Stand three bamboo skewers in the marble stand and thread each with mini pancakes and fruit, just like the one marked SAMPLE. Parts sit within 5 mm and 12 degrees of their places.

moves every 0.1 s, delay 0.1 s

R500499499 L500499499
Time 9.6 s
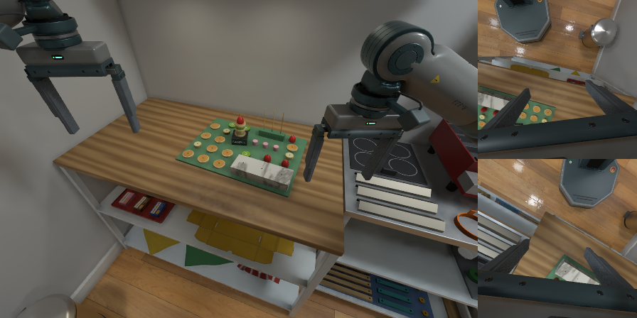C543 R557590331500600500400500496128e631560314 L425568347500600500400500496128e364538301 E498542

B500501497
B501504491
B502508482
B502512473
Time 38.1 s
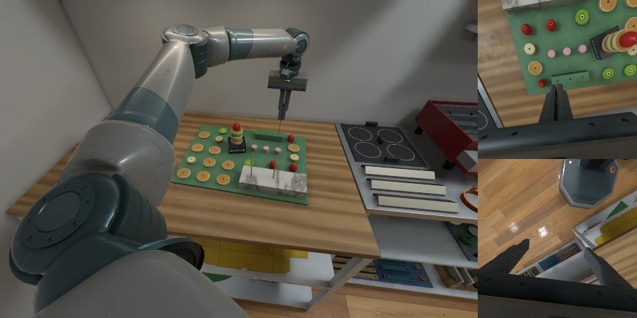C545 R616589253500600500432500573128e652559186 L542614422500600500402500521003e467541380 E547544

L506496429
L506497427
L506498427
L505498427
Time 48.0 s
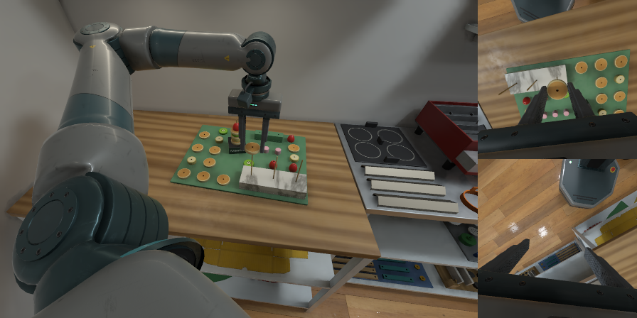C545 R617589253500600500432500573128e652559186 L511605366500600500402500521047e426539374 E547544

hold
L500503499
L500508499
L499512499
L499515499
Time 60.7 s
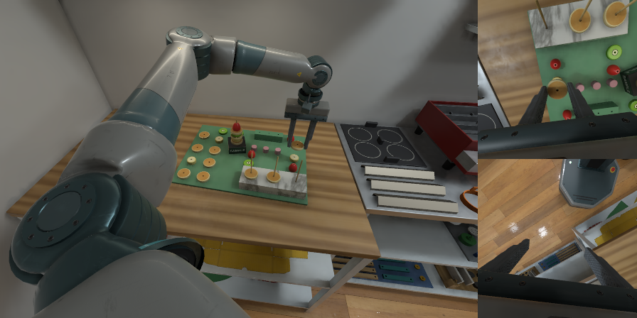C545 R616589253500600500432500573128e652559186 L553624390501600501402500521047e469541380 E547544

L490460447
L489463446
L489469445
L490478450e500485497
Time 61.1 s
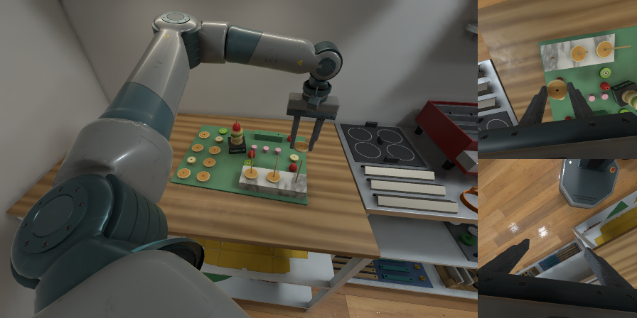C545 R616589253500600500432500573128e652559186 L550611373501600501402501521047e465534379 E547544

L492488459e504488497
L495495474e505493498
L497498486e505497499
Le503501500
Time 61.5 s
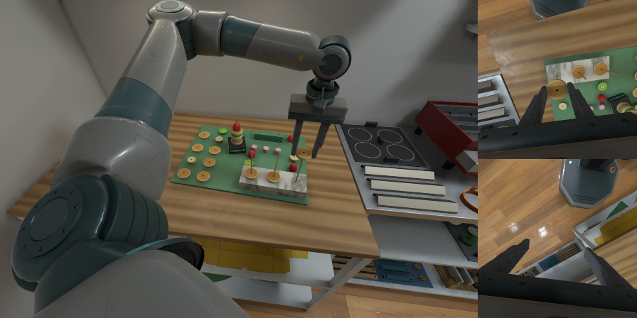C545 R616589253500600500432500573128e652559186 L547605359500600500402500521047e465530379 E547544

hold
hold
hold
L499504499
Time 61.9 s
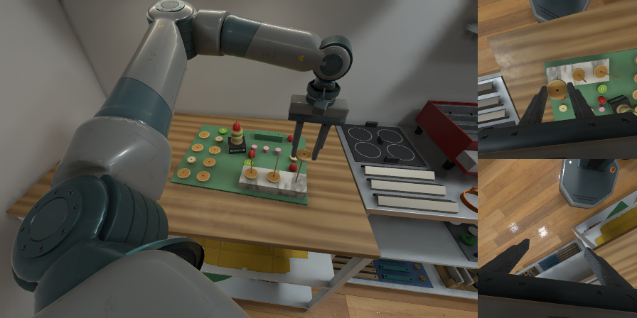C545 R616589253500600500432500573128e652559186 L547605358500600500402500521047e465530378 E547544

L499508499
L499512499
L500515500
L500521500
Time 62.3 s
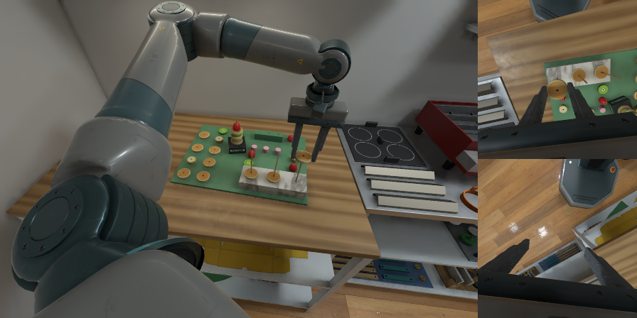C545 R616589253500600500432500573128e652559186 L547607358500600500402500521047e465531379 E547544

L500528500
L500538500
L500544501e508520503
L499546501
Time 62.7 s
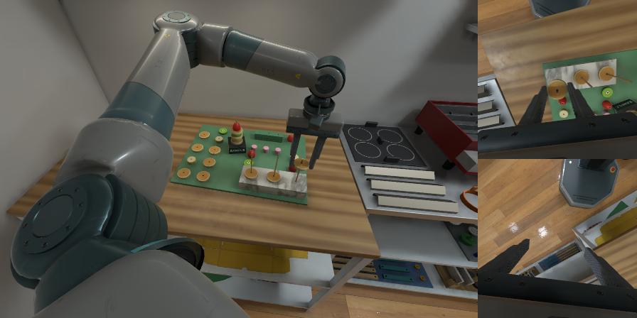C545 R616589253500600500432500573128e652559186 L548616358500600500402500521047e466536380 E547544

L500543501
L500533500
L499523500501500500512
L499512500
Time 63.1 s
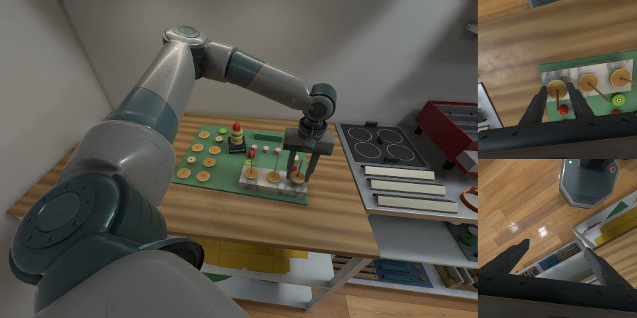C545 R616589253500600500432500573128e652559186 L548631359500600500402500521047e468543380 E547544

hold
hold
hold
hold
L500485499
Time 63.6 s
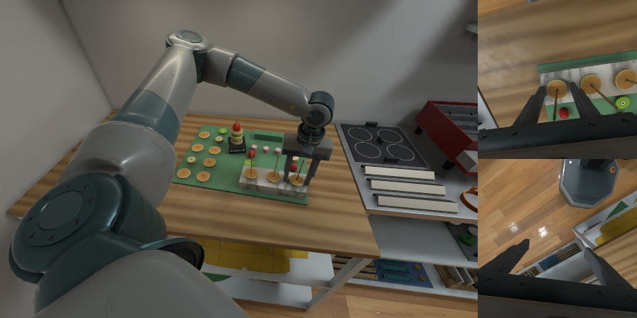C545 R616589253500600500432500573128e652559186 L548634359500600500402500521059e469544381 E547544

L500469499500499500500
L500450499500498499500
L498438500500496500487e492469496
L495431503500495500500e489467495
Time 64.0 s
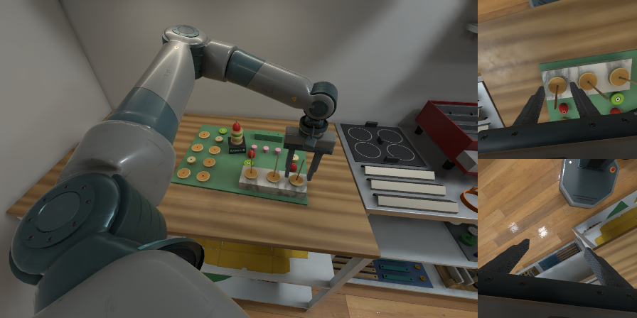C545 R616589253500600500432500573128e652559186 L548626359500600500402500520059e467541380 E547544

L490433508500495500500e485468494
L476450520500495500500
L462470533499496500500
L451487543499495501500
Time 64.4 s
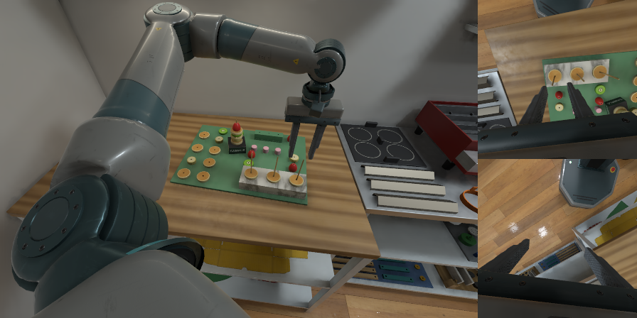C545 R616589253500600500432500573128e651559186 L545605362501600501401500514046e461530379 E547544

L447496548500495501500e447510496
L446499549500495501500
L446499548501495500500
L447499548501495500500
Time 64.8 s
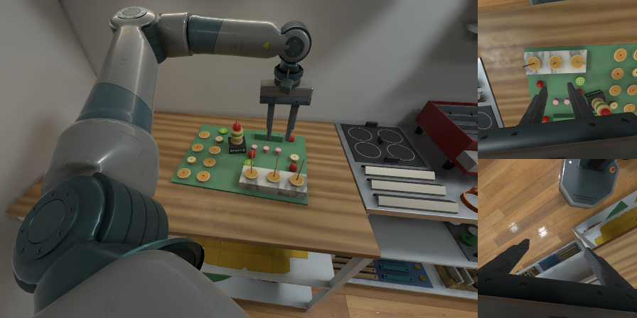C545 R617589253500600500432500573128e652559186 L528602377500600500400500509046e443533377 E547544

L447499548501495501500
L446499548500495501500e463511490
L446499548500495501500
L446499548501495500500
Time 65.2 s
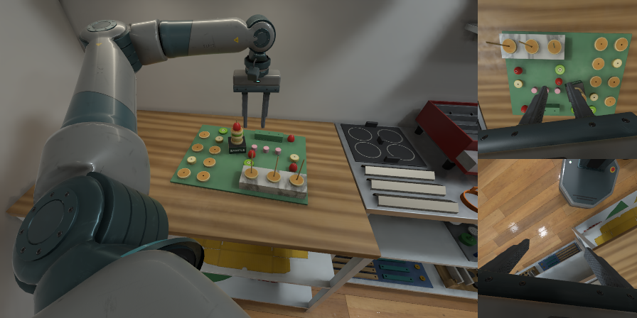C545 R617589253500600500432500573128e652559186 L511602393500600500400500503046e427539374 E547544

L447500547501495500500
L448503547501495501500
L450510545501496501500
L460528536501496501500
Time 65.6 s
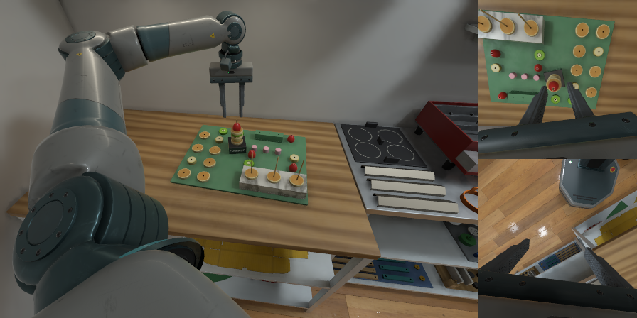C545 R617589253500600500432500573128e652559186 L493603410501600499400501497046e417543370 E547544

L471546526501495501500e492513497
L481561516501495501500e498512500
L487565511501495500500
L492558506501495500500
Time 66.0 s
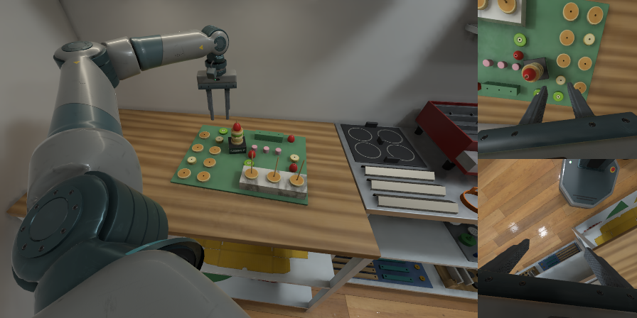C545 R617589253500600500432500573128e652559186 L482616420500600499400500492046e414547369 E547544

L495545503501495500500
L498527500
hold
hold
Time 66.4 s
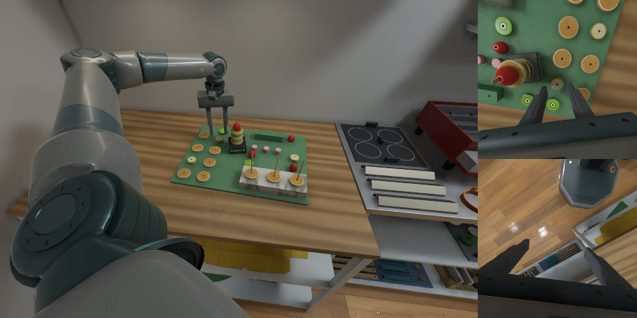C545 R617589253500600500432500573128e652559185 L479633422500600499401499486046e414551369 E547544

hold
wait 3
L501498499
hold
hold
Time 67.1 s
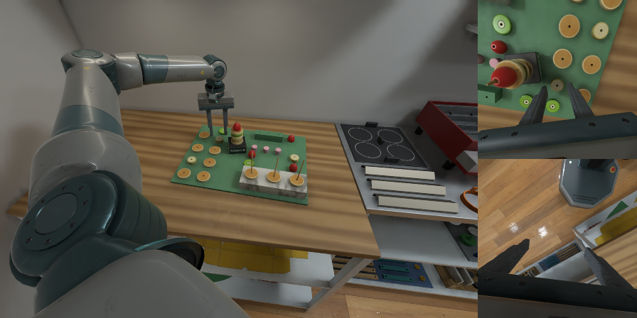C545 R617589253500600500432500573128e652559186 L479634422500600500401500486046e414551369 E547544

L501510498
L500522498
L500527499
L500523499
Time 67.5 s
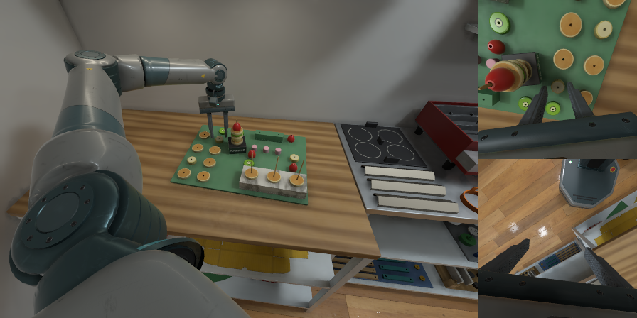C545 R617589253500600500432500573128e652559186 L480638422500600500401500486046e415551370 E547544

L500513499
hold
hold
L500499499500500500486
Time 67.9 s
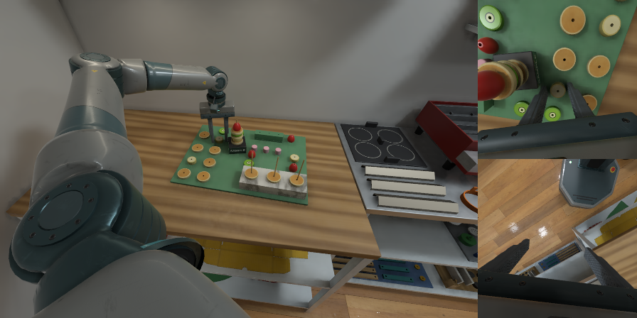C545 R617589253500600500432500573128e652559186 L480643422500600500401500486046e416553370 E547544

L500499499
hold
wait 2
L500498499501500500497
hold
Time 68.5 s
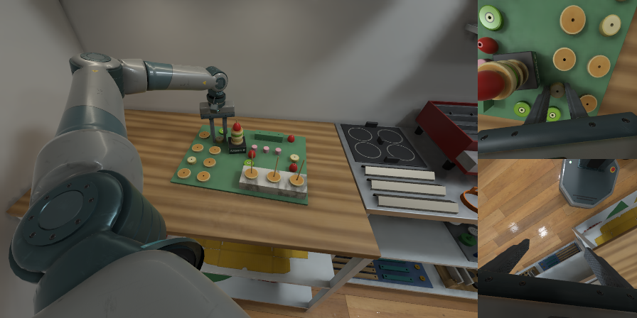C545 R617589253500600500432500573128e652559186 L480643422500600500401500486034e416553370 E547544

hold
hold
L500486497
L501472496
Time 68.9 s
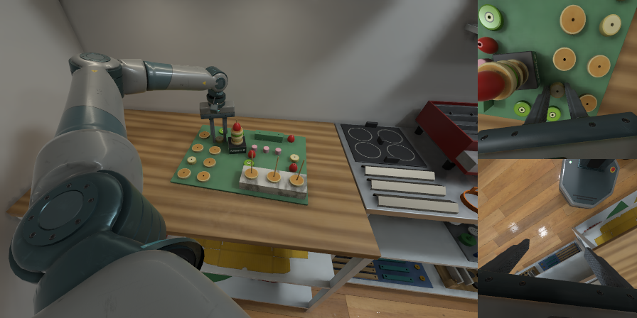C545 R617589253500600500432500573128e652559186 L480643422500600500401500486034e416553370 E547544

L504454491500501499500
L507444486500503500500e496485497
L509438482500503500500e496484497
L511437478499503500500
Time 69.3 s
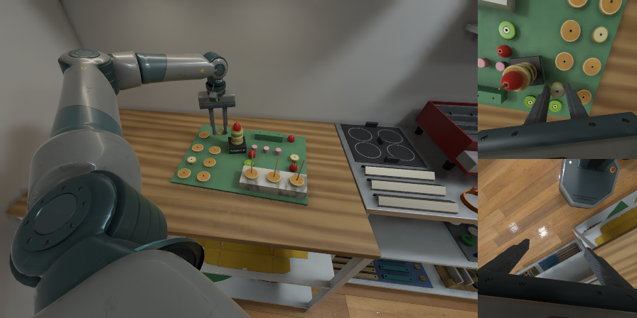C545 R617589253500600500432500573128e652559186 L481629420500600501401500488034e413551369 E547544

L514441473499503500500
L517446467499503500500
L522459458500503501500
L527473450500503501500
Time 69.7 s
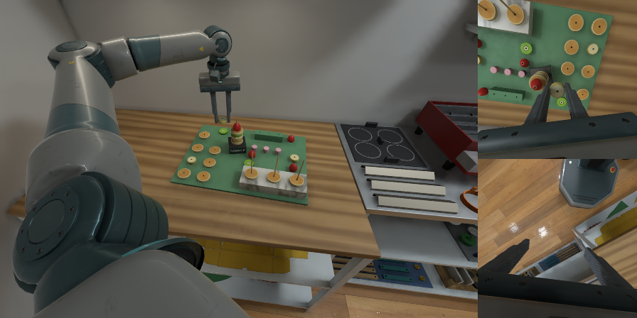C545 R617589253500600500432500573128e652559186 L486609411501600500400501491034e412546368 E547544

L530486444500503501500
L531493441499503500500
L532497440499503500500e516491507
L532499439499504500500e519488508
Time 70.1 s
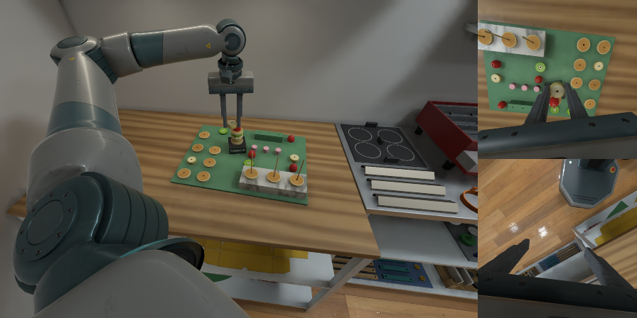C545 R617589253500600500432500573128e652559186 L496604393500600501400500495034e414544369 E547544

L532499439e523486509
L531499440499503500500
L527500449499503499500
L521501460499503499500
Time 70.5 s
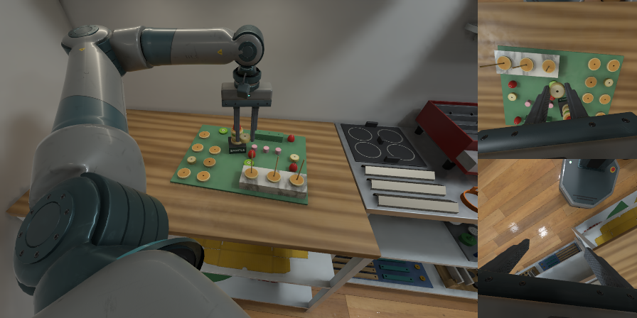C545 R617589253500600500432500573128e652559186 L506604374499600501400499498034e421540372 E547544

L513501474
hold
L502500495499501500500
hold
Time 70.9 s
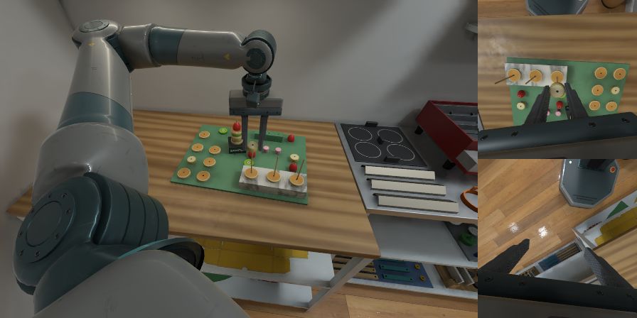C545 R617589253500600500432500573128e652559186 L511604366500600501400500500034e426538374 E547544

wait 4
L499499499
hold
hold
L499504499
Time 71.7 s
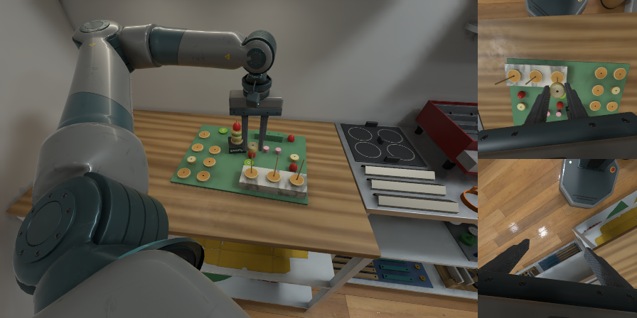C545 R617589253500600500432500573128e652559186 L511604366500600500400500501034e426538374 E547544

L499509499
L499512499
L499514499
L500519499
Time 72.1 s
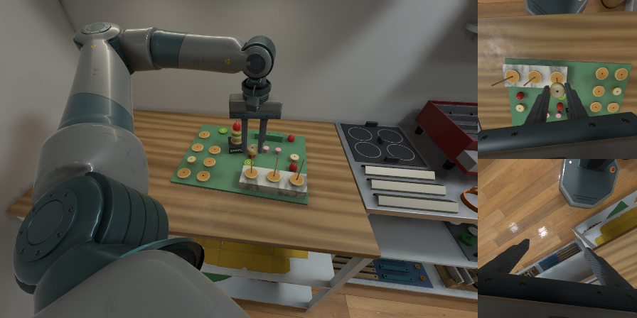C545 R617589253500600500432500573128e652559186 L511607366500600500400500501034e426539374 E547544

L500526499
L501533499e505508503
L501539499
L501540499
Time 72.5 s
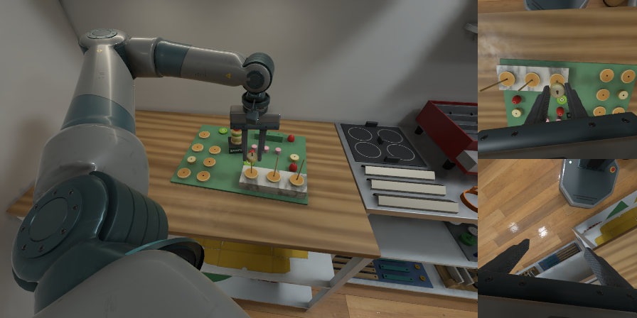C545 R617589253500600500432500573128e652559186 L511617366500600500400500501034e427542374 E547544

L500538500
L500530500
L500520500500500499512
L500510499
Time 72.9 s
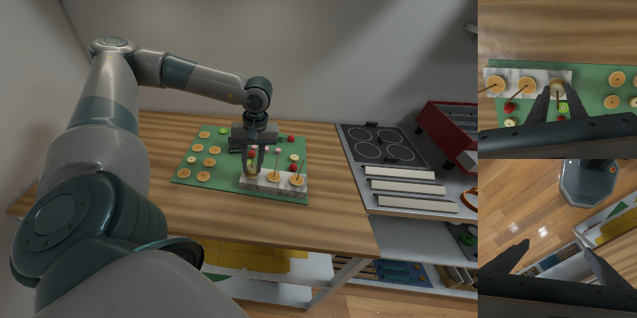C545 R617589253500600500432500573128e652559186 L511629366499600500400499501034e428546375 E547544

hold
hold
hold
hold
L500485499
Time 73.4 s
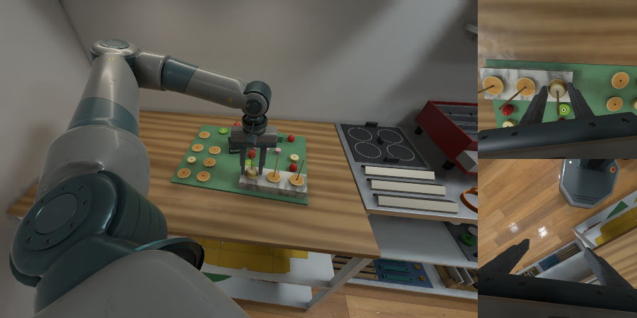C545 R617589253500600500432500573128e652559186 L511631366500600500400500501046e428547375 E547544

L500469499
L500450499e498480497
L498439499
L492435502
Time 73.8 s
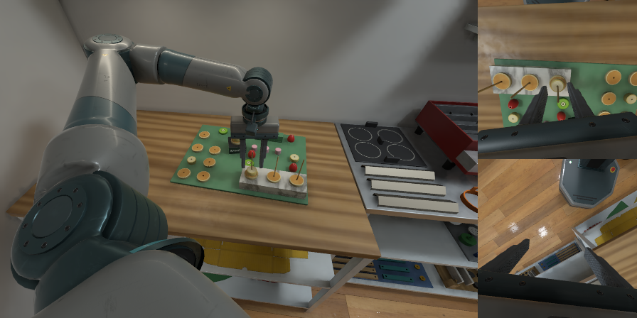C545 R617589253500600500432500573128e652559186 L511621366501600500400501501046e427544375 E547544

L483440506
L466461514
L451485520
L442510524
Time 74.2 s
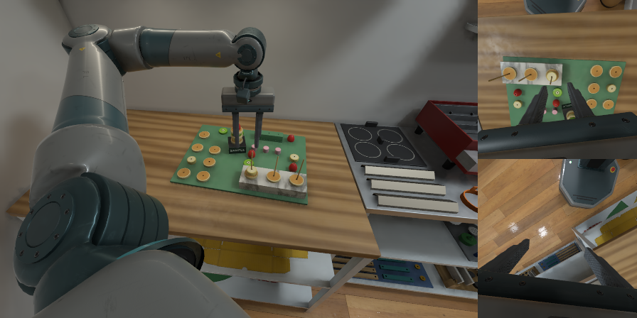C545 R617589253500600500432500573128e652559186 L504603369501600500400501501046e421540372 E547544

L441525525
L443534524
L444538523
L445539523
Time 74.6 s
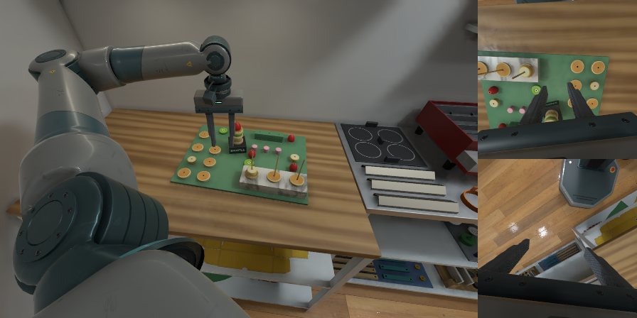C545 R617589253500600500432500573128e652559186 L485611378501600499400501501046e403549363 E547544

L444539523
L444538523
L446537522
L454532518e479514477
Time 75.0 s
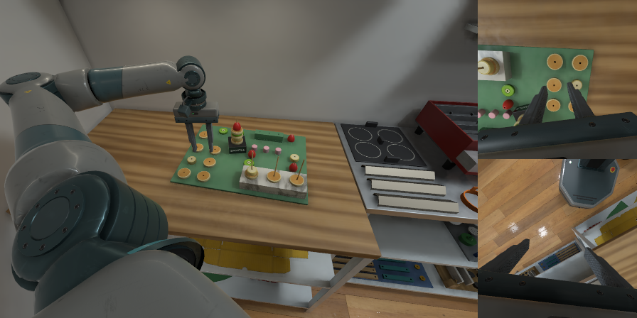C545 R617589253500600500432500573128e652559186 L467625386501600499400501501046e390557353 E547544

L464525514e485512483
L479515509
hold
L496501500
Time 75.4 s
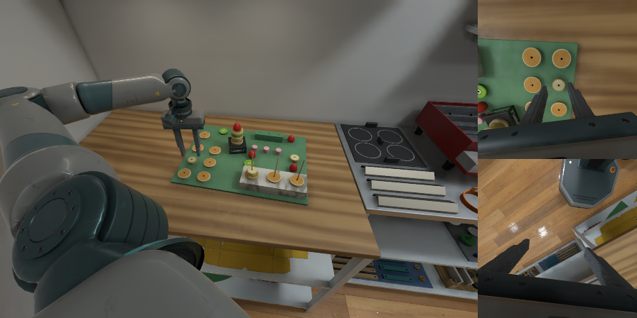C545 R617589253500600500432500573128e652559186 L456634391501600500400501501046e384562346 E547544

hold
hold
hold
L501511499
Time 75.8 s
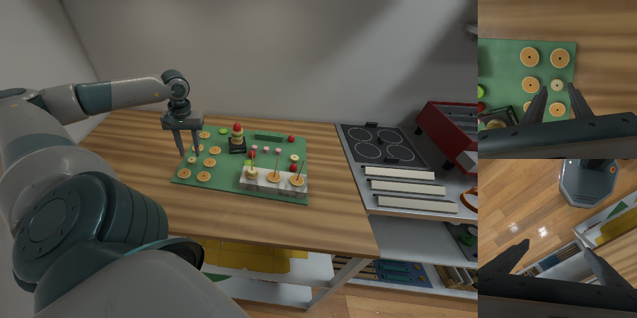C545 R617590253500600500432500573128e652559186 L455634391500600500400500501046e383562345 E547544

L501522499
L500527499
L500523499
L500514498
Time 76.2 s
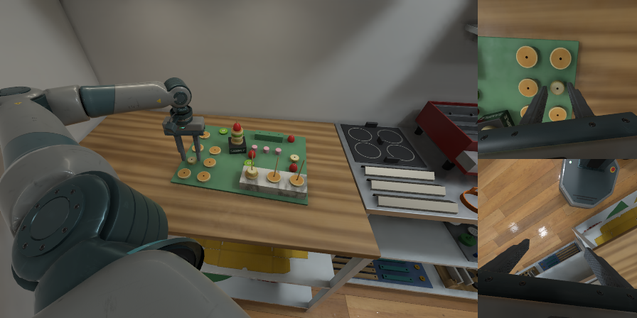C545 R617589253500600500432500573128e652559186 L455641391500600500400500501046e384562346 E547544

hold
hold
L500499499500500500486
hold
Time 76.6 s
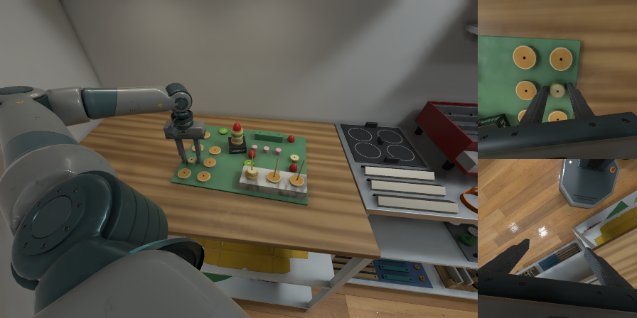C545 R617589253500600500432500573128e652559186 L455643391500600500400500501045e384562346 E547544

hold
hold
hold
L500498499500500500497
hold
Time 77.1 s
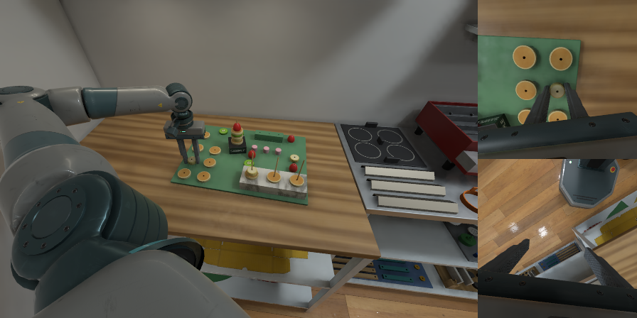C545 R617589253500600500432500573128e652559186 L455644391500600500400500501034e384562346 E547544

hold
hold
L504487497
L511475494
L526465488
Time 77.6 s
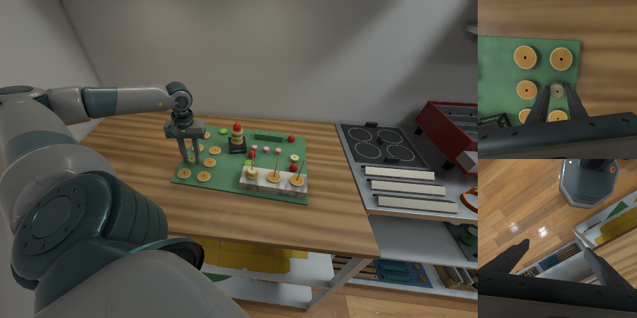C545 R617589253500600500432500573128e652559186 L456642390500600499400500501034e384562346 E547544

L539462483
L549462480
L553463478
L554464477500500500500
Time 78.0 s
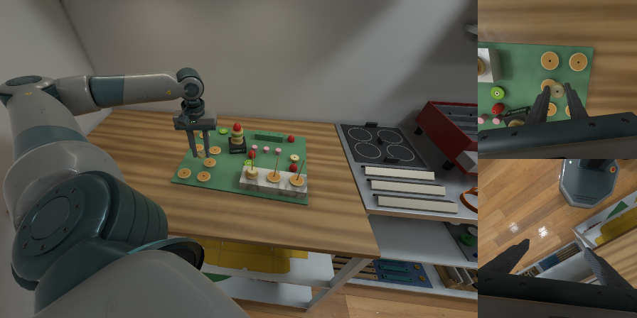C545 R617589253500600500432500573128e652559186 L469630386500600500400500501034e389559352 E547544

L554463477
L555463477
L555463476e548472530
L555464477e550469528
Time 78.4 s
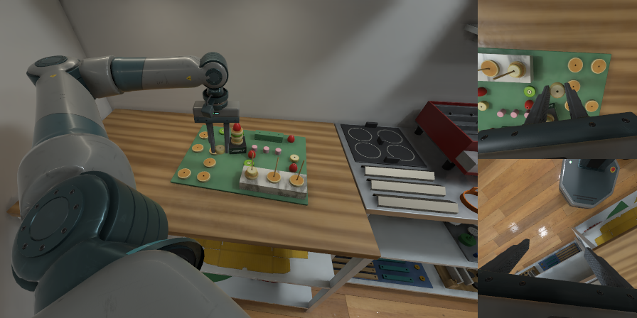C545 R617589253500600500432500573128e652559186 L487617378500600500400500501034e401552362 E547544

L555466477e552466525
L557473476
L559481475
L562489474
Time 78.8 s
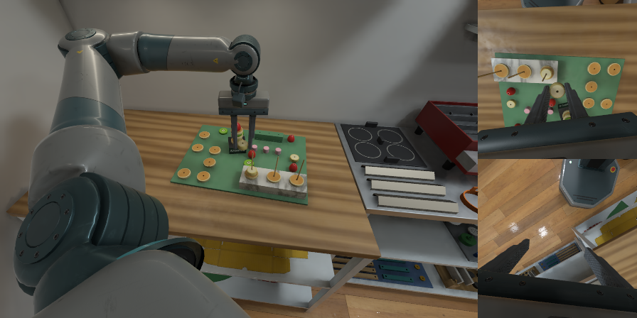C545 R617589253500600500432500573128e652559186 L506607371500600500400500501034e418541371 E547544

L561494474
L553497477
L541497482e546487507
L525498488
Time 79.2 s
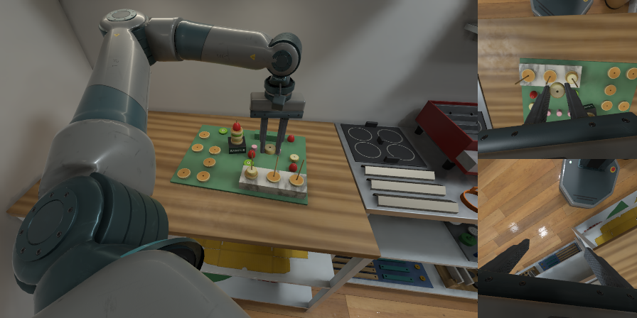C545 R616589253500600500432500573128e652559186 L525605363499600500400499501034e440534377 E547544

hold
hold
hold
hold
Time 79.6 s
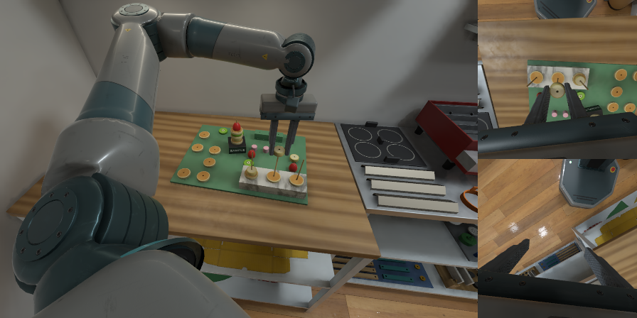C545 R616589253500600500432500573128e652559186 L530605361500600500400500501034e447531378 E547544

hold
L500504499
L500508499
L499512499
L499514500
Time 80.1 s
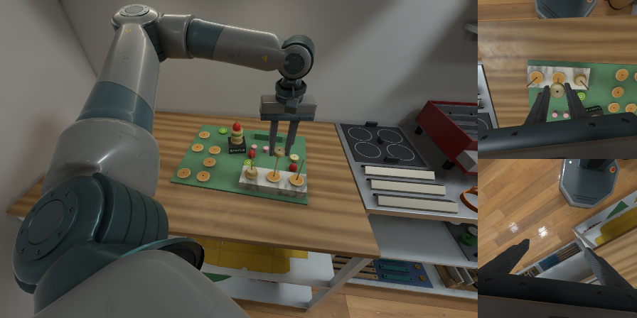C545 R616589253500600500432500573128e652559186 L530606361500600500400500501034e447532378 E547544

L499519500
L499526500
L499534500
L498539501e506514503
